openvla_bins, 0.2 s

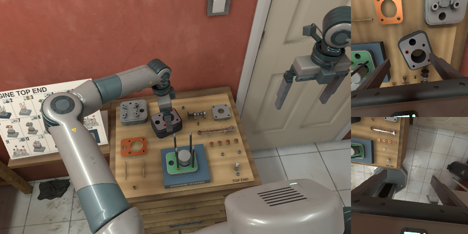R 377 -47 797, 4 59 81, 99 -12 4, 128. L -36 0 1105, 9 59 80, -20 -78 59, 114. Base. Camera 1017, -4 -59 -81

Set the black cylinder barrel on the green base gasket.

128 128 128 128 128 128 255 125 125 138 125 113 112 227 128 128 128
